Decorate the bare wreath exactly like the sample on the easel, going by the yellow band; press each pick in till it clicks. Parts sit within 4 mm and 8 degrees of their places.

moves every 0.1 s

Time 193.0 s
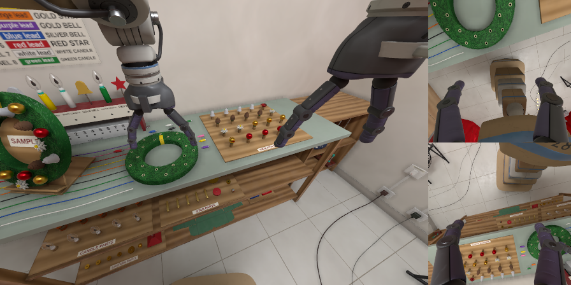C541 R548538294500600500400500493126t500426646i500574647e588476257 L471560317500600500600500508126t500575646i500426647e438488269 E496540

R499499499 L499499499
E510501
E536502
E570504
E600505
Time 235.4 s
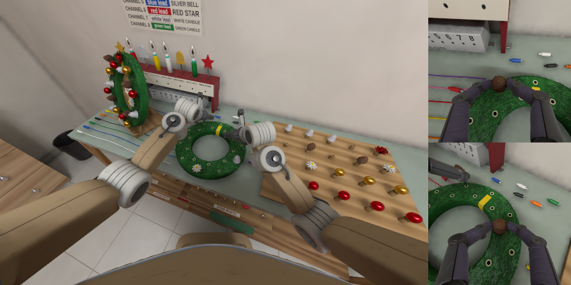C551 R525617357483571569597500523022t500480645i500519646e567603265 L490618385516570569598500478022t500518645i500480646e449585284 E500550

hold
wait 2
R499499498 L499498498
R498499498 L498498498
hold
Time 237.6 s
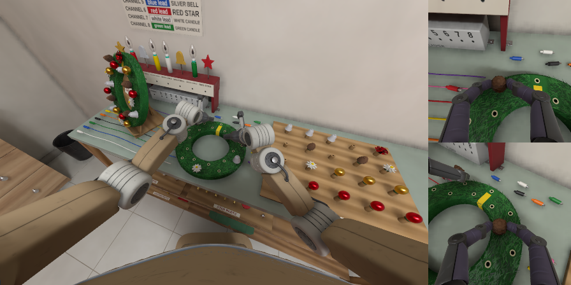C551 R525619357484571569597500523022t500480645i500519646e567604264 L490620385516571569598500478022t500519645i500480646e449585284 E500550

R500501499 L500501499
R500506499 L500506499
R500510498 L500509498
R500511498 L499511498
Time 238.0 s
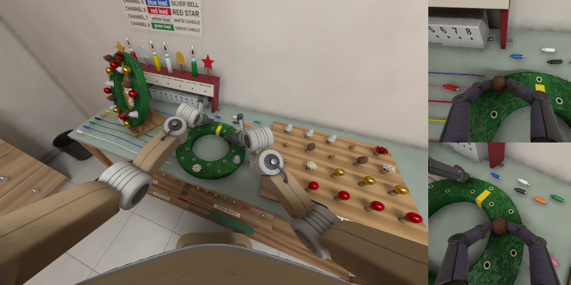C551 R525622357483571569597500523022t500480645i500519646e567604262 L490623385516570569598500478022t500519645i500480646e449586284 E500550

R500510499 L499510498
R500510499 L499511498
R500510499
L499510499
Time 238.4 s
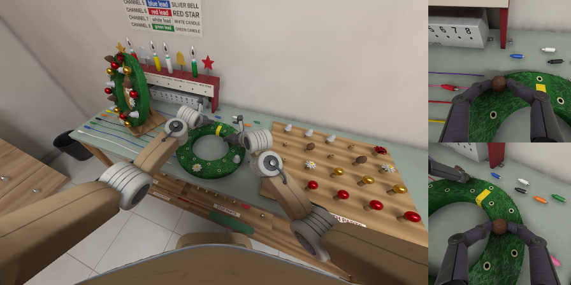C551 R525623359483569570597500523021t500481645i500519646e566605263 L490624386516569570598500478022t500518645i500480646e449586285 E500550

L499510499t500468482i500546471
R500509499
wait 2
R500506499t500517493i500473489 L499507499t500483493i500526489
R500503499t500500501i500499500 L499504499t500501500i500501500
R500502499t500498500i500502500 L499503499t500502500i500498500
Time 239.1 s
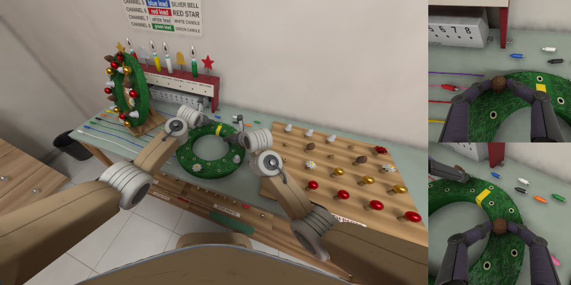C551 R525623358483570569597500523025t500479645i500521646e566605263 L490624385515570570598500478025t500520645i500479646e449585285 E500550

R500501499t500496500i500503500 L499501499t500504500i500497500
R500488499t500494500i500506500 L499488498t500505500i500495500
R500476499t500493500i500507500 L499476495t500506500i500494500
R501469508500501500500t500496500i500504500 L495468488t500505501i500496501
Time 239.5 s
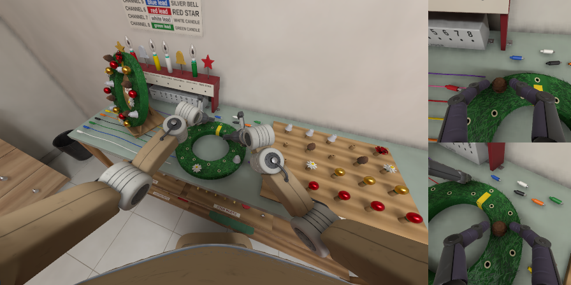C551 R525618358483570569597500523038t500472645i500527646e566604263 L490619384516570569598500478036t500527645i500473646e449586284 E500550

R503470520499502500500t500499500 L490470479499500501500t500502501
R505480533498503499500t500500501 L483481468
R506491540499503499500 L481492461498500500500
R505497535499502500500 L482498465
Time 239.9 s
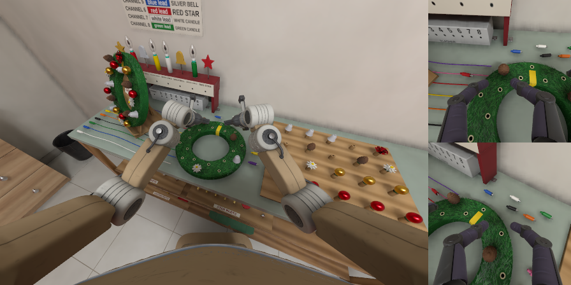C551 R527612372487572568598500520039t500472646i500527646e561597273 L484612371516571568598499478039t500528646i500472647e443594277 E500550

R504498525500502500500 L487499474499500501500
R503499512 L494500486
L498500494
hold
R500499499
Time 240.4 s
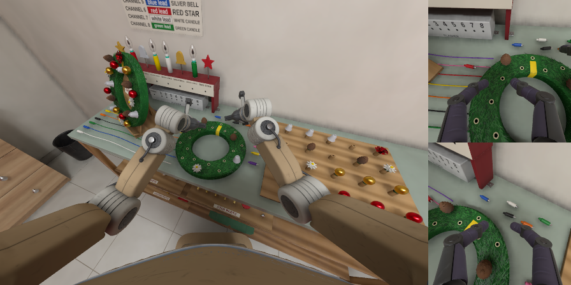C551 R528612377488572568598500518039t500472646i500527646e558593277 L481613366515572568598500478039t500528646i500472647e440598273 E500550

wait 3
L501499499
hold
hold
L500499499
hold
hold
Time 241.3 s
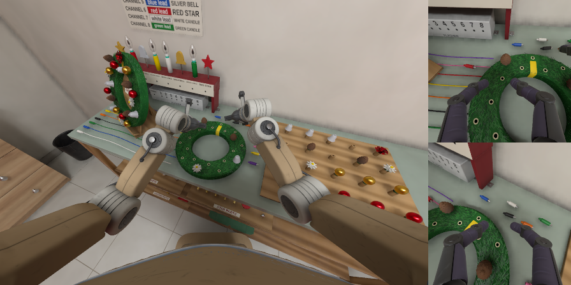C551 R528612377488572568598500518039t500472646i500527646e558593277 L481613366515572568598500478039t500528646i500472647e440598273 E500550

B499498497
B494492489
B488484478
B481476466
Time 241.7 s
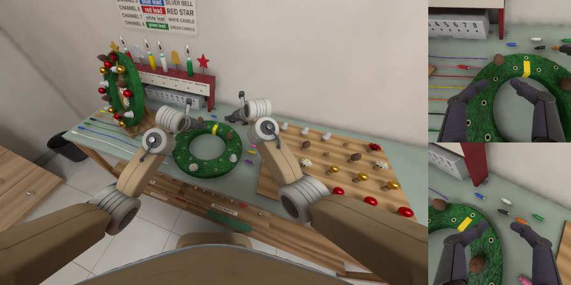C551 R528612377488572568598499518039t500472646i500527646e560593276 L482613366515572568598500478039t500528646i500472647e441598272 E500550

B475468455
L501498499500500500500 B470462446
B465457438
B461453432
